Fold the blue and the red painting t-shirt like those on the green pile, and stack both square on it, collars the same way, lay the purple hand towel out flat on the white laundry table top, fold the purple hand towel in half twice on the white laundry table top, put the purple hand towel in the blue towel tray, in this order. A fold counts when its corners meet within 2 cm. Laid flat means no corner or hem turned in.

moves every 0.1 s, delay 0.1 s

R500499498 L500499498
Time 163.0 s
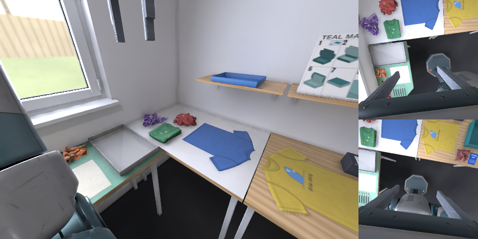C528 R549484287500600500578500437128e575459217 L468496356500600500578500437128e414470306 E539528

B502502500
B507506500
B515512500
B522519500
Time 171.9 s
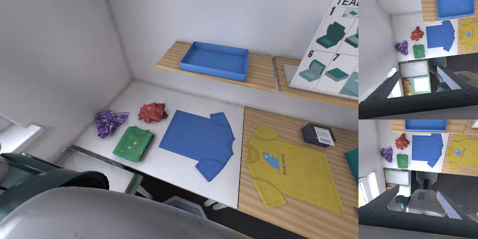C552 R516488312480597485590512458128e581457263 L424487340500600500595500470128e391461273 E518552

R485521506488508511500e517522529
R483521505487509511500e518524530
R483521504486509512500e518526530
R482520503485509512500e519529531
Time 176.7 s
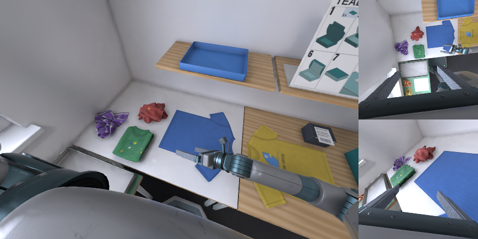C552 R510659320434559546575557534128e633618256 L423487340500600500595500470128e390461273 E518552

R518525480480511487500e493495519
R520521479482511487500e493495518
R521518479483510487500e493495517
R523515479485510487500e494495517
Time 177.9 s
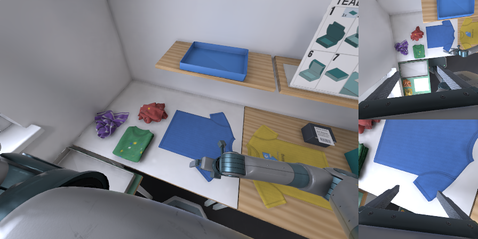C552 R532673303482595524596523482128e627614270 L423487340500600500595500470128e390461273 E518552

R520499488495506490500
R518498490496505491500e497496508
R517497491497505492500e497495509
R515497492497504493500
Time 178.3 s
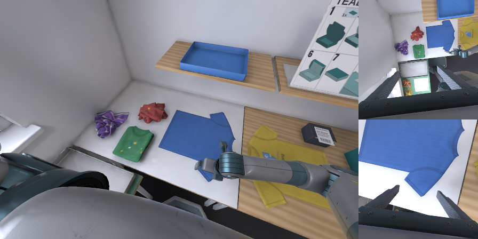C552 R539673299495598520596510474128e626613273 L423487340500600500595500470128e390461273 E518552

R513497492498504494500
R511497494498503494500
R510497495499502495500
R508498496499502496500
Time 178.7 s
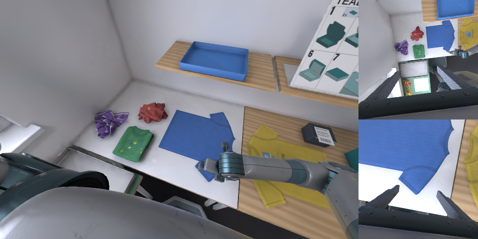C552 R543672297502598517595503470128e625612274 L423486340500600500595500470128e391461273 E518552

hold
R503499498
hold
hold
hold
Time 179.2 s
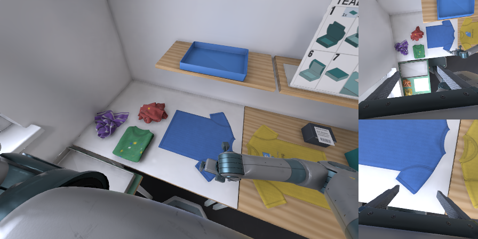C552 R545672296505599516595500469128e625612275 L423486340500600500595500470128e391461273 E518552

hold
hold
R500499498
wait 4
L500500499500499499500
L500502500500497498500
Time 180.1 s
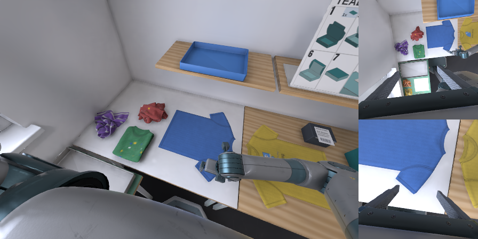C552 R545672296505598516595500469128e625612275 L423486340500600500595500470128e391461273 E518552

L498505503501495496500
L497509506502491494500
L495513509502488491500
L494517512502484488500
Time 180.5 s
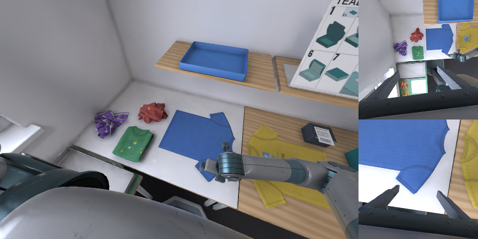C552 R545672296505599516595500469128e625612275 L423489341505600501597495476128e388462273 E518552

L493520515501481485500e477515499
L494523518500477482500
L494526521499474480500
L496529524498471477500
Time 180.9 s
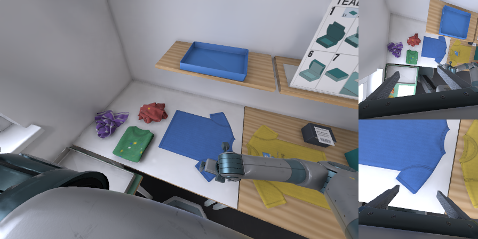C552 R545672296505599516595500469128e625612275 L420496347522597505598478499128e381467272 E518552

L497531526496468475500
L498532528493466472500e465535499
L500533530489464469500
L502534532486463467500
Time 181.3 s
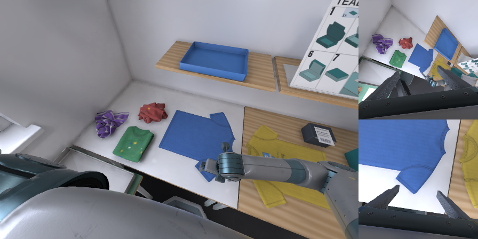C552 R545672296505599516595500469128e625612275 L419507356546588512581452535128e369477271 E518552

L505536534482462465500
R501499499 L507536536479462464500
L509537537475463462500e468553508
L511537537471464461500e470557511
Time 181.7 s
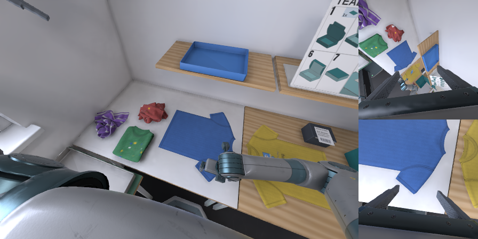C552 R545672296505599516595500469128e625612275 L421519369571567522533440573128e358492272 E518552

L513538537468466460500e472560513
L515539537465467459500e477560515
L518541537462470459500e481560517
L520543535460472460500e486559520
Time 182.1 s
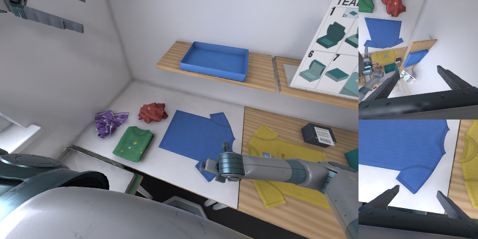C552 R545672296505599516595500469128e625612275 L425532382585539534476471593128e348511275 E518552

L523544533459475461500e490557521
L526545530459477462500e493555520
L528546527459480463500e497554523
L530547523459482466500e500550523
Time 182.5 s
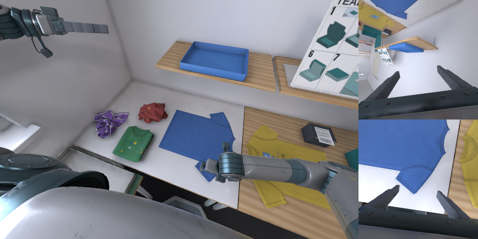C552 R545672296505599516595500469128e625612275 L432548393587518546451532581128e344530281 E518552

L532547520460485468500e503547524
L533546516461487471500
L534545512464488473500
L533542508466490476500
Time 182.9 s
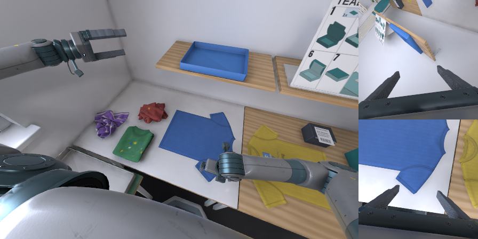C552 R545672296505599516595500469128e625612275 L442564401583510554461580545128e345546289 E518552

L532539504469491479500e508532520
L529534502473493482500e509527518
L527529499477494485500
L523525498481495489500
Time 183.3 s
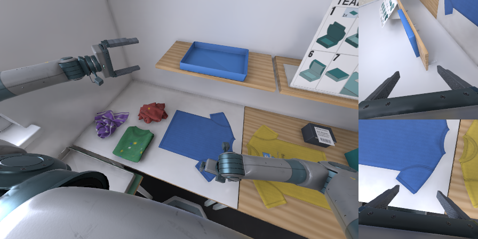C552 R545672296505598516595500469128e625612275 L453577403580509559481598510128e347557296 E518552

L519521497484496491500
L514515497489497494500
L508509497493498496500
L504504497
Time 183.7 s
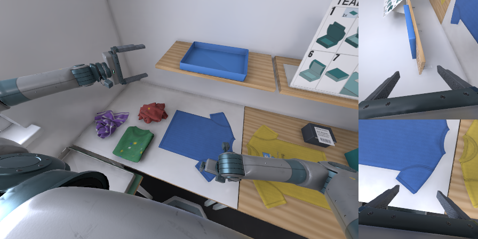C552 R545672296505599516595500469128e625612275 L459584403578512561491599492128e349562299 E518552

hold
hold
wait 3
L501498497
L501498496
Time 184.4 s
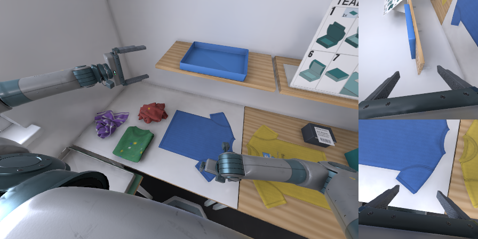C552 R545672296505599516595500469128e625612275 L459585403578512561492599490128e350563300 E518552

hold
hold
hold
hold
L501500498499500500500
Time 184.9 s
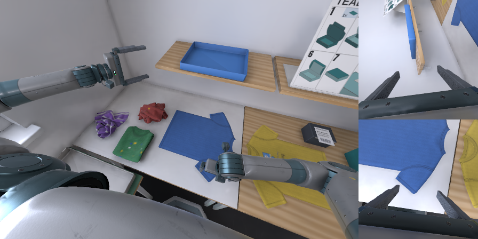C552 R545672296505599516595500469128e625612275 L460584403578512561492599490128e349563300 E518552

L502503498496499498500
L505509499492497496500
L509518499487495494500
L513526500482493491500
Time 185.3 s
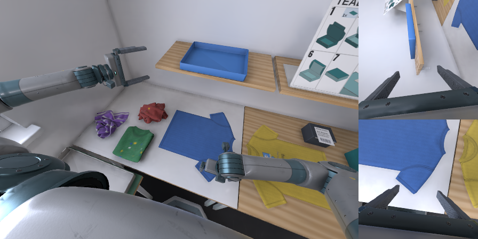C552 R545672296505598516595500469128e625612275 L460586403577513562495599484128e350563300 E518552

L516533499477492489500
L520542496471490487500e512517516
L523549492466488486500e514515519
L527555487463485485500e517519521
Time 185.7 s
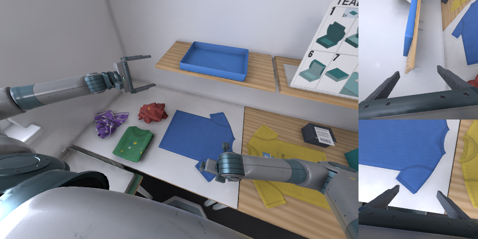C552 R545672296505599516595500469128e625612275 L466598403574521564511590458128e352568304 E518552

L529562482460483486500e519520523
L531567475458482487500e522521525
L531571467456480488500e524519527
L530572459455479490500e527519528
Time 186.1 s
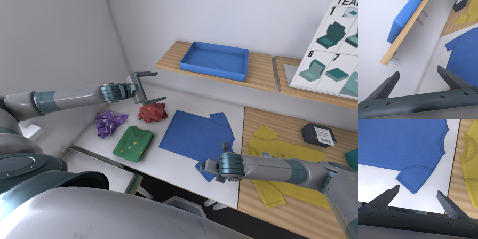C552 R545672296505598516595500469128e625612275 L475619397566539564536558427128e358575311 E518552

L528571451456477493500e528517529
L523569444457476497500e531516530
L517565440460476500500e532512530
L511560437463476503500e533511529
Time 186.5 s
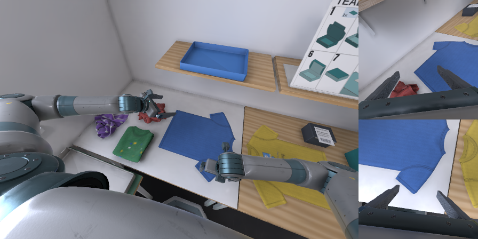C552 R545672296505599516595500469128e625612275 L484643381555564554560514422128e367581319 E518552

L504553437467476506500e533510527
L498545438471477509500e533508526
L492537442476478511500e532505525
L487530447480480512500e530502523
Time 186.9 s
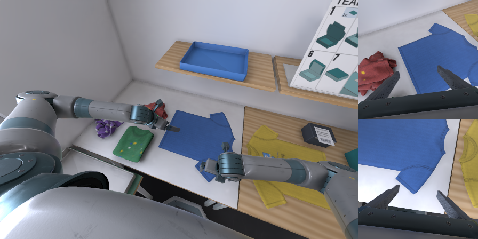C552 R545672296505598516595500469128e625612275 L485662361537584539580492440128e377585328 E518552

L484523454484482512500e527501520
L483517461488484512500e524501517
L483513468491487511500e521501514
L486508475494490509500e517499512
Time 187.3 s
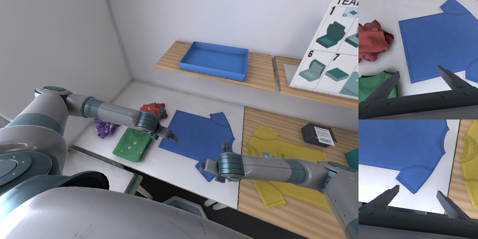C552 R545672296505598516595500469128e625612275 L480670346518594528592494460128e385586335 E518552

L489505482496493507500
L494502489497495504500
hold
L499500498499499501500
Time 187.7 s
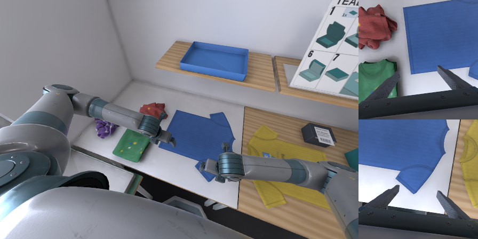C552 R545672296505599516595500469128e625612275 L477672340509596525595499468128e390586338 E518552

L500499499
L500499499
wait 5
L500499500
hold
hold
hold
R499502499501500499460 L500502498501500500460
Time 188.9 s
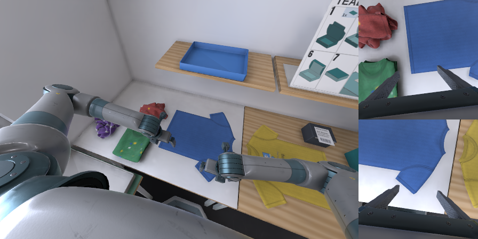C552 R545672296505599516595500469128e625612275 L476672340508597524595500468128e390586338 E518552

R498505498502500499460 L499505498502500500460
R496510498504500499460 L499510497502500500460
R494514498506500498460 L499513498503500499460
R492518498507500498460 L499518497504500499461
